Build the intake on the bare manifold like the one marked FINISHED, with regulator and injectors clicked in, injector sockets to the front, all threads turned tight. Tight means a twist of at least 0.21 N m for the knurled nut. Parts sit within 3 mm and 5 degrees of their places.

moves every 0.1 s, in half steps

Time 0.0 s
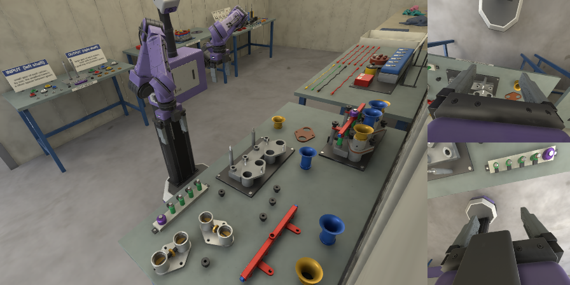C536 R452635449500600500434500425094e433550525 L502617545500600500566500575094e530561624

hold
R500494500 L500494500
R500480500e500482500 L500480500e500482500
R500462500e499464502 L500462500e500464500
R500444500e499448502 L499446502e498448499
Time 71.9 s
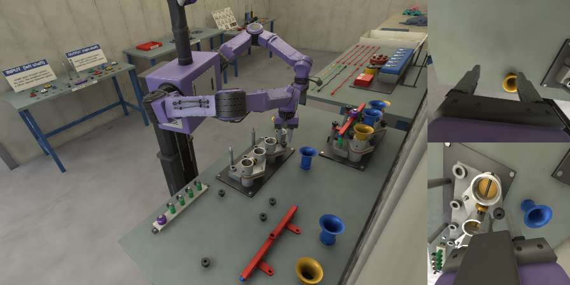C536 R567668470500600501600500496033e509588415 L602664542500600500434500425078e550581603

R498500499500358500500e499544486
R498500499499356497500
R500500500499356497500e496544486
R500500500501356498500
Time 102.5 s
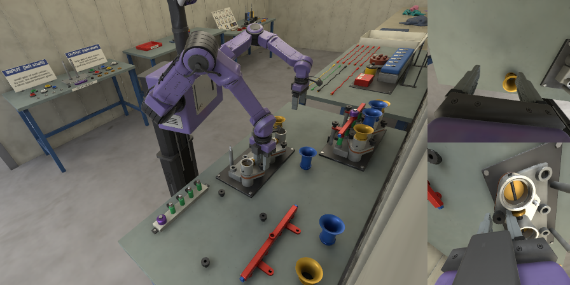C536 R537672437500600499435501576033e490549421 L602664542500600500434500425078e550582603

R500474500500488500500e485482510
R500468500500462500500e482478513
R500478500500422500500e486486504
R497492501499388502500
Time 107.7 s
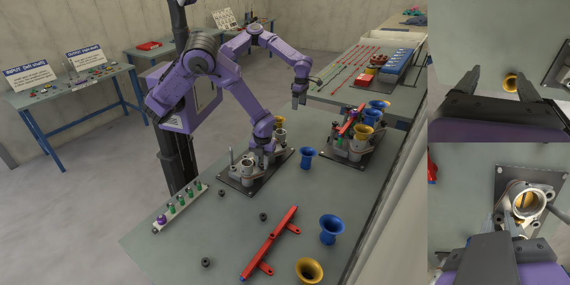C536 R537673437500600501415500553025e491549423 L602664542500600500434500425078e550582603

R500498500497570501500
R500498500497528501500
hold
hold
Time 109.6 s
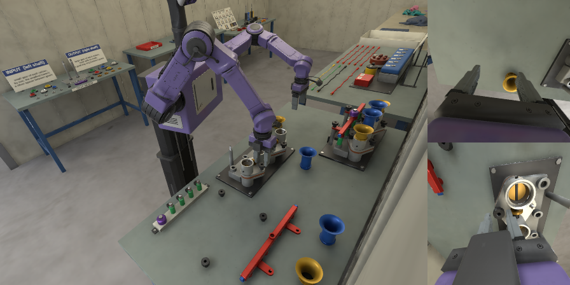C536 R537668437501600499416501554033e489544433 L602664543500600500434500425078e550582603

R500500500501366503500e491516429
R501502498499360502500
R501500498499360502500e490526422
R500500500500360500500
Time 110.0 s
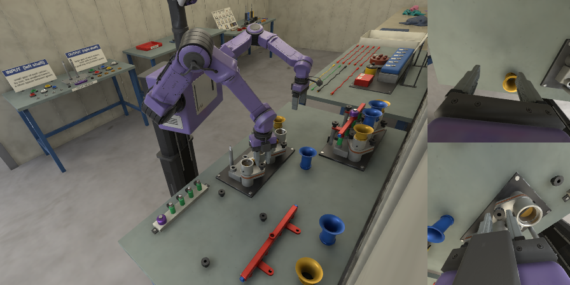C536 R537668437500600499401500483033e487547421 L602664542500600500434500425078e550582603

R499500502500360500500
R500500500500360500500e490540426
R500500500500360500500
R500500500499362502500e488548430
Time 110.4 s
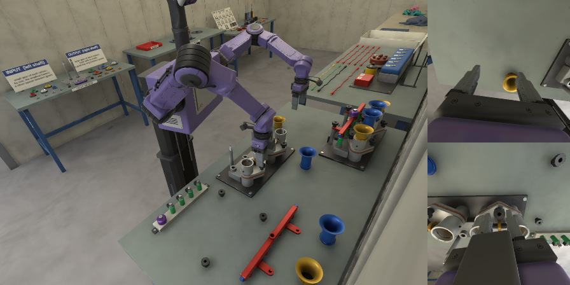C536 R537668437500600500457500410033e485553408 L602664542500600500434500425078e550582603

R500500500499362502500
R500500500500360500500
R500500500500360500500e487550448
R500500500500360500500
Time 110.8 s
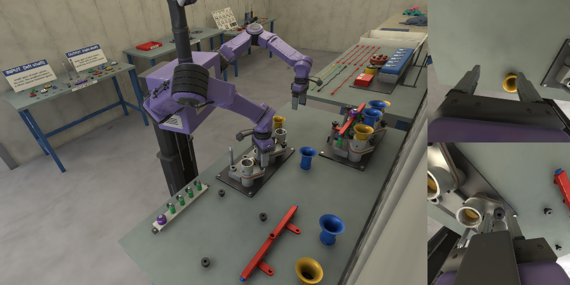C536 R537668437500600500539500408033e483561398 L602664542500600500434500425078e550582603

R498500499499360502500
R500500500499360502500e491548461
R500500500500360500500
R500500500500360500500
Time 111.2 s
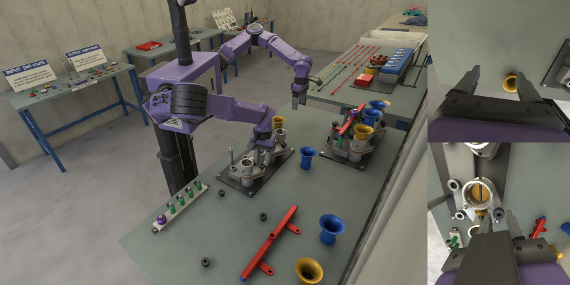C536 R537668437500600500595500468033e482570390 L602664542500600500434500425078e550582603

R500500500500360500500e492544473
R500510500500380500500
R500528500500418500500
R498534499500458500500
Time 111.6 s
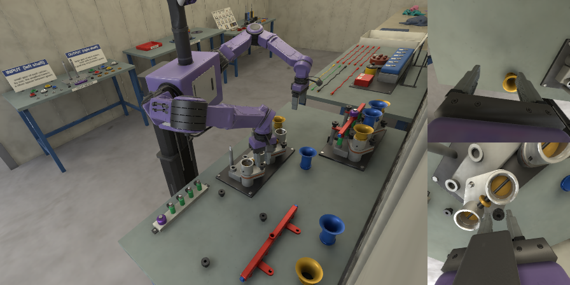C536 R537670437500600500595500533033e481577387 L602664542500600500434500425078e550582603

R499526502500484500500
R500510500500496500467
hold
R500498500500528500500
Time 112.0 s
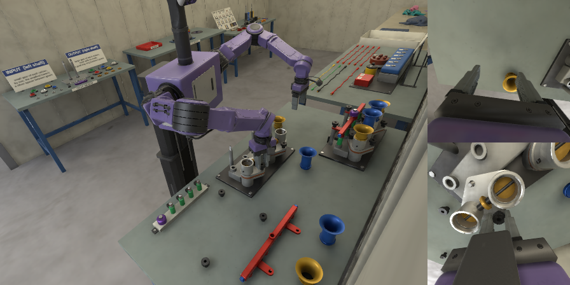C536 R537672437500600500593500536027e482579387 L602664542500600500434500425078e550582603

R500498500500574500500e502484508
R500498500500618500500
R500498500498640499500e510464524
R500498500498644499500
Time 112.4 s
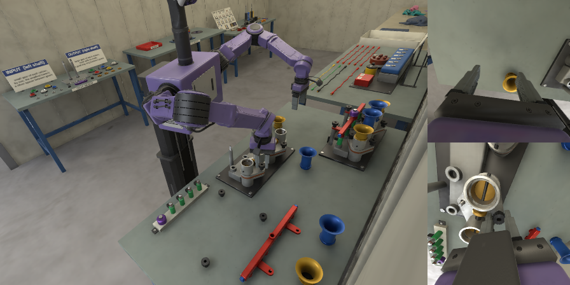C536 R537673437500600500595500470027e483575389 L602664542500600500434500425078e550582603

R500498500498646499500
R500498500501646498500e510452535
R500498500499646497500e510456535
R500498500498644499500
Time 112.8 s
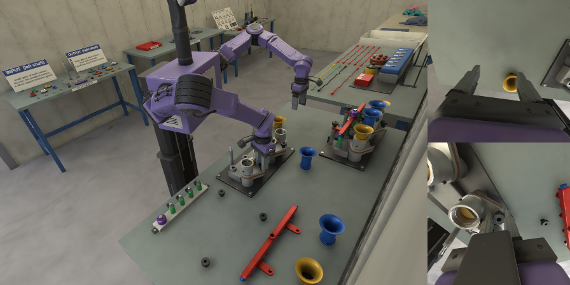C536 R537673437500600500548500412027e485567395 L602664542500600500434500425078e550582603

R500498500500646500500
R499498502500646500500e513450555
R499498502500646500500
R499498502500646500500e512456561
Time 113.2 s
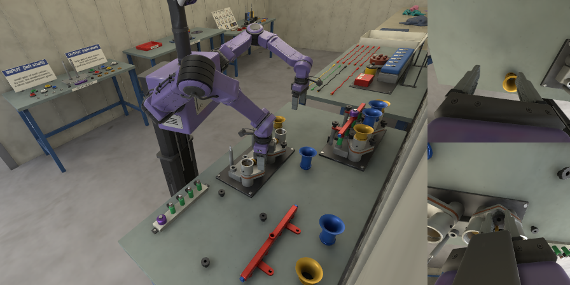C536 R537673437500600500463500407027e487559404 L602664542500600500434500425078e550582603

R499498502500646500500
R499498502500644500500e513460568
R499498502498644499500
R499498502498644499500e511468572
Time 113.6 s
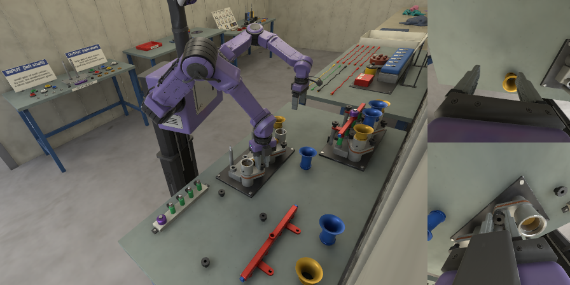C536 R537673436500600500402500480027e490551416 L602664542500600500434500425078e550582603

R499498502498646499500
R501498503500646500500
R501498503500646500500
R501498503500618500500
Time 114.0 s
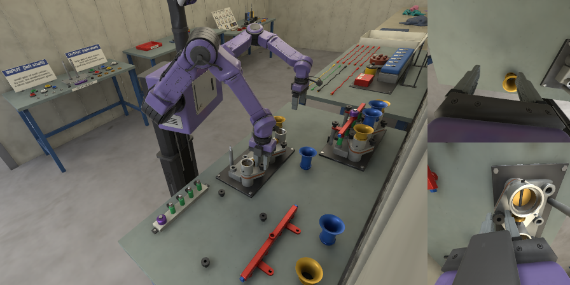C536 R537673436500600500416500554027e492547428 L602664542500600500434500425078e550582603

R501498503498572499500
hold
hold
hold
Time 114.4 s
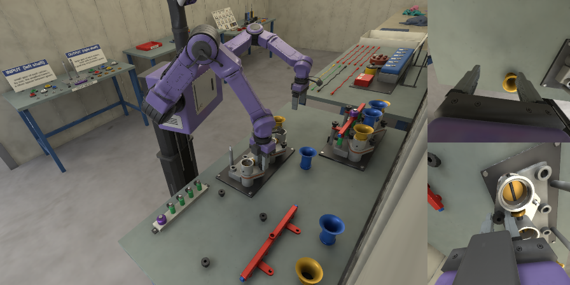C536 R537673437500600500437500578027e492547434 L602664542500600500434500425078e550582603

R501498503500498500510
R501496503500498500506
R499494502500496500500
R498480504500490500500
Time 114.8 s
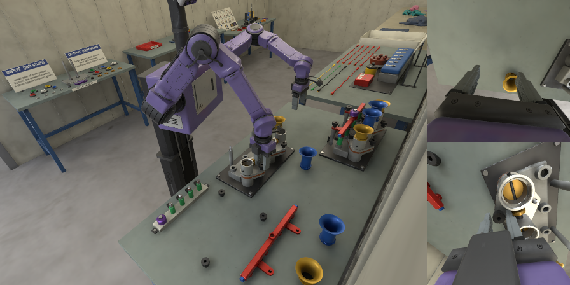C536 R537672437500600500437500577033e492546434 L602664542500600500434500425078e550582603

R499468502500478500500
R500472500500440500500
R498484499500402500500
R498496499500374500500
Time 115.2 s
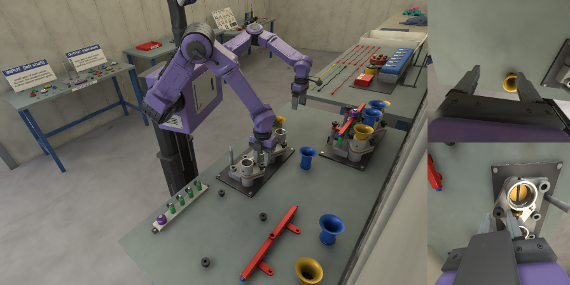C536 R537668437500600500417501556033e489544430 L602664543500600500434500425078e550582603

R500500500500366500500
R500502500499364502500e492524430
R500500500499364502500
R501500498500364500500
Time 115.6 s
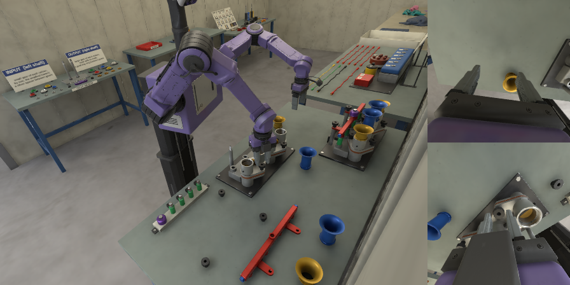C536 R537668437500600499403500477033e487548418 L602664542500600500434500425078e550582603

R501500498500364500500e490536426
R500500500500364500500
R500500500499364502500
R500500500499366502500e489546437
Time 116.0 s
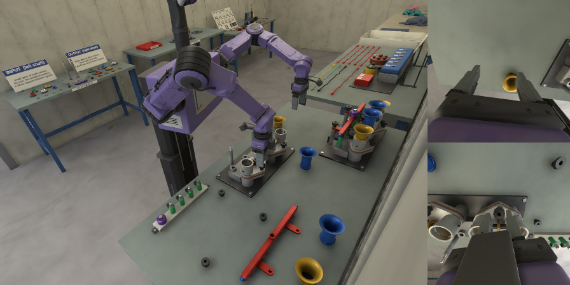C536 R537668437500600500460500408033e485554406 L602664542500600500434500425078e550582603

R500500500500366500500
R500500500500364500500
R498500499500364500500e490548451
R498500499499364502500
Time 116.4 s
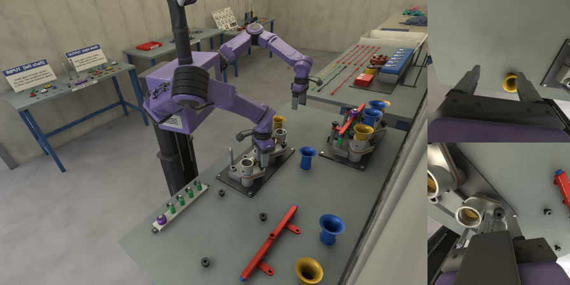C536 R537668437500600500540500408033e483562397 L602664542500600500434500425078e550582603

R500500500500364500500e491550459
R500500500500364500500
R500500500500364500500e490546467
R500500500500364500500
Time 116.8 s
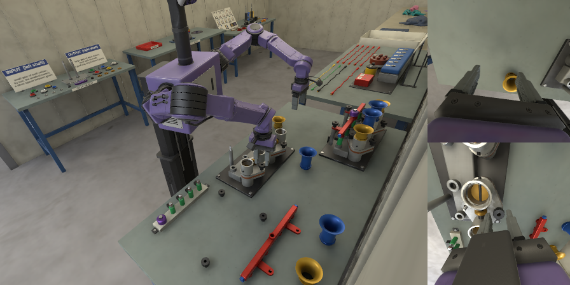C536 R537668437500600500594500467033e482570390 L602664542500600500434500425078e550582603

R500500500500364500500e493544476
R500500500500364500500
R500502500500370500500e493542480
R500518500500402500500
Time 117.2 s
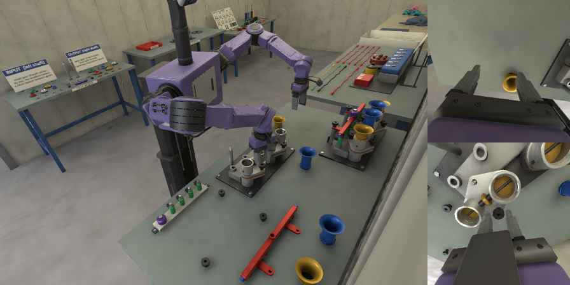C536 R537668437500600500589500545033e480577386 L602664542500600500434500425078e550582603

R500534500500440500500
R498532499500474500500
R500518500498490499467
hold
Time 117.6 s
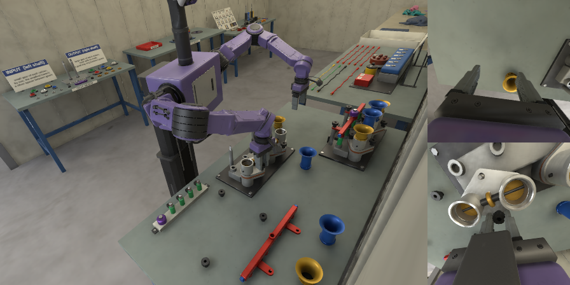C536 R537673437500600500580500560027e481582385 L602664542500600500434500425078e550582603

R499500502500510500500
R499500502500552500500e503490504
R499500502500598500500
R499500502501632498500e506468515
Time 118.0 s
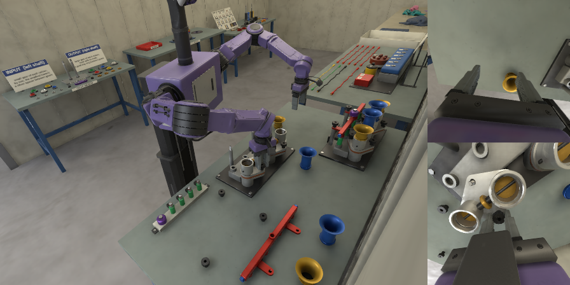C536 R537673437500600500596500529027e482580386 L602664542500600500434500425078e550582603

R499500502501644498500
R501500503501646498500e508462523
R501500503500648500500
R501500503500648500500e512458529
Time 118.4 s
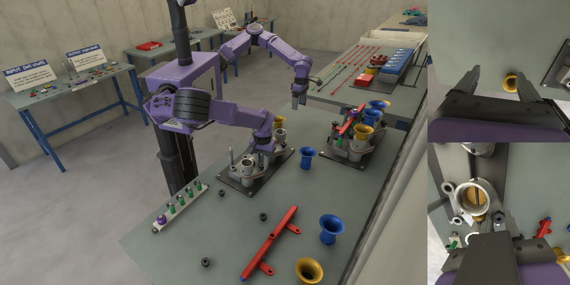C536 R537673437500600500583500445027e483573390 L602664542500600500434500425078e550582603

R501500503500648500500
R501500503500646500500e510456535
R502500501501644498500
R502500501498628499500e512460541
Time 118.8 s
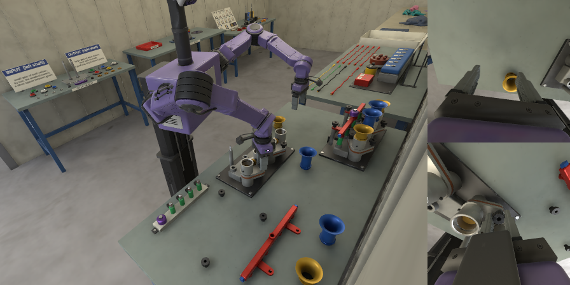C536 R537673437500600500511500401027e485565396 L602664542500600500434500425078e550582603

R502498501498610499500
R502498501500596500500
R502498501500592500500e508468536
R502498501498590499500
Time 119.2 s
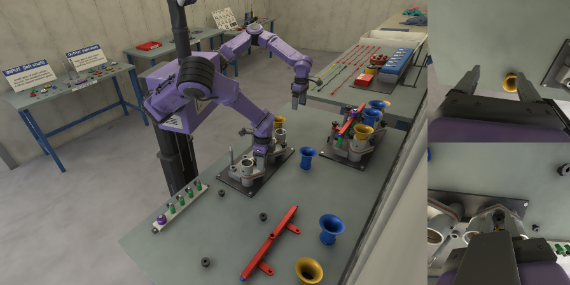C536 R537673437500600500453500412027e487559403 L602664542500600500434500425078e550582603

R502498501498590499500e508472536
R502498501498588499500
R502498501500590500500
R500498500500590500500
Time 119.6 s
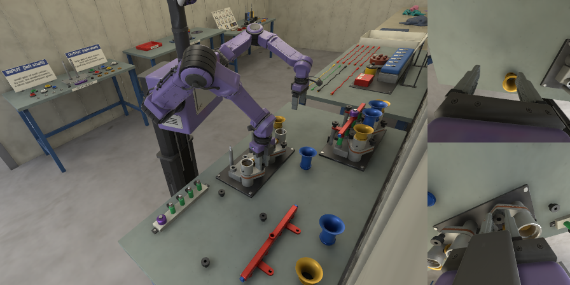C536 R537673437500600500414500449027e489555410 L602664542500600500434500425078e550582603

R500498500500590500500e506476547
R500498500498588499500
R500498500498586499500e506480544
R500498500498570499500
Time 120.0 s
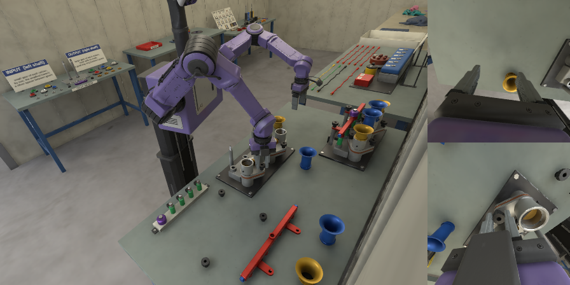C536 R537673437500600499400500499026e490551418 L602664542500600500434500425078e550582603

R500498500500552500500
R500498500500536500500
R500498500500532500500
R500500500500494500500
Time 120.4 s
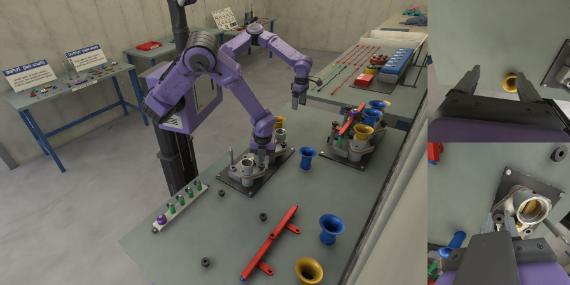C536 R537673437500600499402500521025e491549422 L602664542500600500434500425078e550582603

hold
hold
hold
hold
